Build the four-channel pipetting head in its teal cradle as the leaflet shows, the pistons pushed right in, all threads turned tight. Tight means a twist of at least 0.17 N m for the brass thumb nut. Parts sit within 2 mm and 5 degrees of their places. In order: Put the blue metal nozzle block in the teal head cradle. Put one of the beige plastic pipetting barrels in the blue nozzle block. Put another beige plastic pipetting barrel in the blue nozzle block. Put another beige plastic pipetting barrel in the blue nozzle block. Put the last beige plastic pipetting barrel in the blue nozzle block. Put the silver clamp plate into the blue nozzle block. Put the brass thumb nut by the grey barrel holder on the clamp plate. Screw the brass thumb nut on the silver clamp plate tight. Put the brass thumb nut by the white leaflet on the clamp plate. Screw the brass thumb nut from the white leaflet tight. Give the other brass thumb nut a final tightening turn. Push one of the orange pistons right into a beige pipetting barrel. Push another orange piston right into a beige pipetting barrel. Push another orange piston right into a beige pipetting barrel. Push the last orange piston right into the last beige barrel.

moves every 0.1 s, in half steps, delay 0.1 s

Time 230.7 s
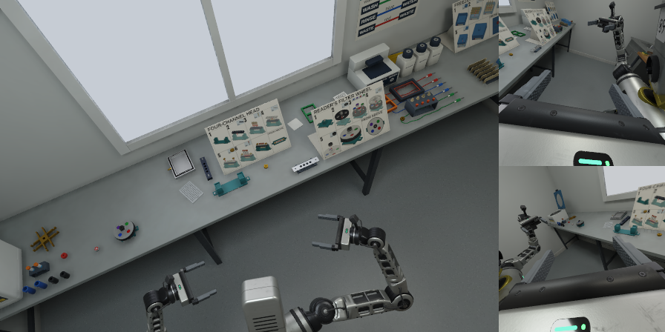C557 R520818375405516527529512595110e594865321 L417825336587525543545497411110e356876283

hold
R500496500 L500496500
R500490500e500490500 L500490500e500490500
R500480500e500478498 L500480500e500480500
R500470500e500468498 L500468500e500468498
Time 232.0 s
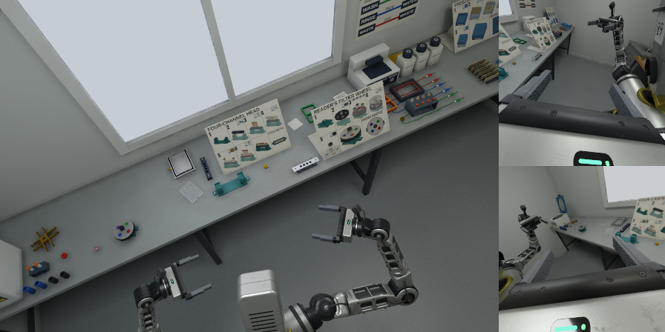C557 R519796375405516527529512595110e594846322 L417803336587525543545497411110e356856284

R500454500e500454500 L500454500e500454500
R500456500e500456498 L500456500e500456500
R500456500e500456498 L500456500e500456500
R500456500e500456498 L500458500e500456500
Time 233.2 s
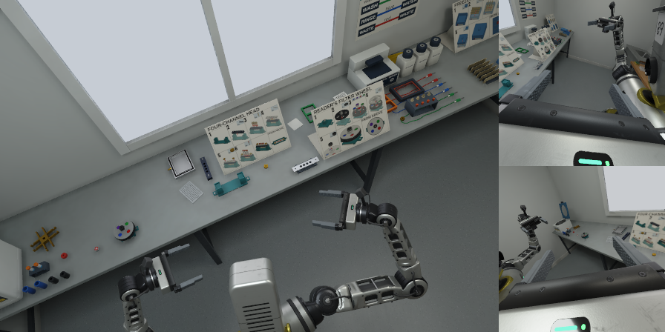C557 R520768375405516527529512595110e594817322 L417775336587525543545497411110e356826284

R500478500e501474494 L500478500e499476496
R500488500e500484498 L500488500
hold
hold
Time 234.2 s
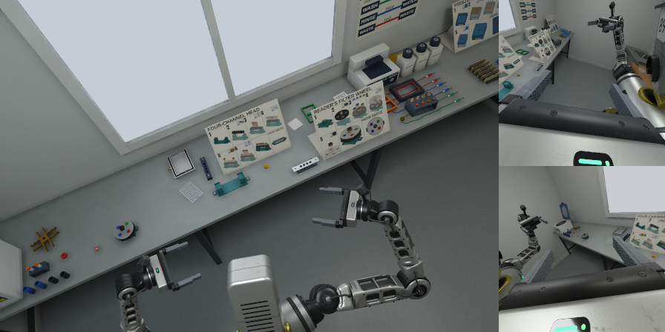C557 R519763375405517527529511595110e594811321 L417770336587525543546497411110e356821283

R465546519489502476500
R460560525485504468500
R455574528484506462500
R453586530483506459500
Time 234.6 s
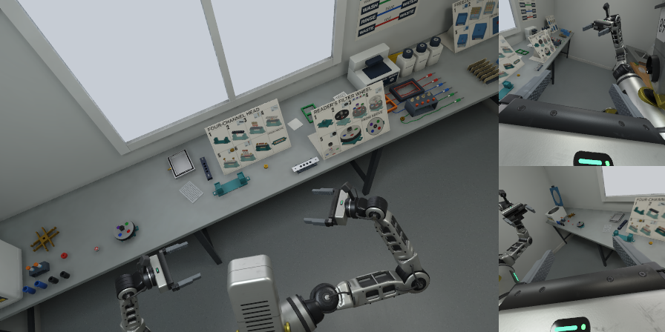C557 R513773379410535526533514594110e593806326 L417770336587525543546497411110e356821283

R457594531483508457500
R462598532485512456500
R466598532487514458500
R467596529490514461500
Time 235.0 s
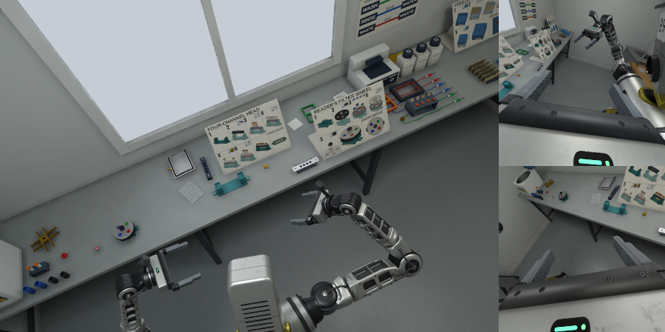C557 R503793386428564525543513589110e589802339 L417770336586525543546497411110e356821283

R473592526493516467500
R476584523496518472500e470520551
R480576521498518478500e467534550 Le503502504
R483568518499518484500e468540543 Le503502504
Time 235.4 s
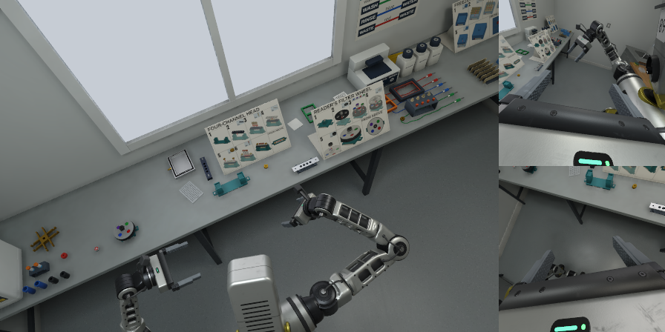C557 R497813391449582528556506583110e582804351 L417770336586525544546497411110e356821283

R485566517498520488500e468544535
R488556513498518492500e473542526
R491540508501514494500e479534519
R495528505501512496500e488524511
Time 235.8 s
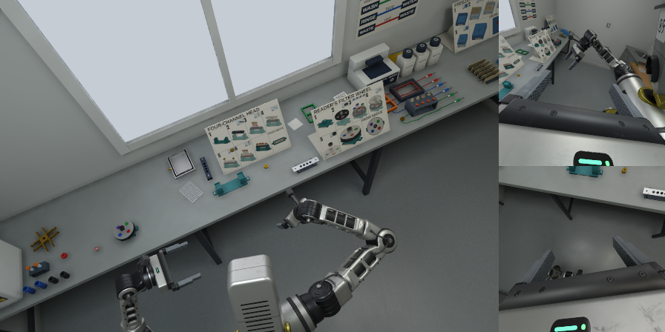C557 R494826395461586533567501575110e576813359 L417770336587525543545497411110e357821283

R496520503500508498500e493518506
R498510502500504500500e495512503
Re500504500
hold
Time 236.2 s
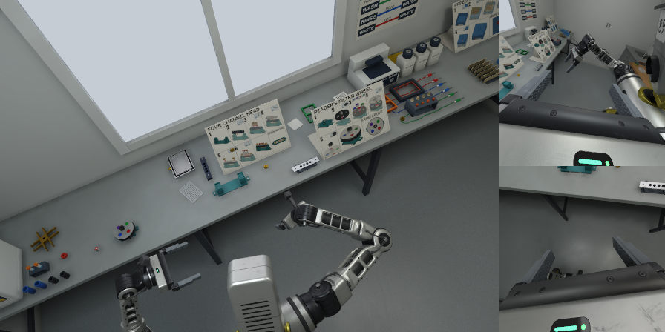C557 R493830396465587536571500570110e574817361 L417770336587525543545497411110e357821283

hold
hold
B501500501
B507500503
B516500506
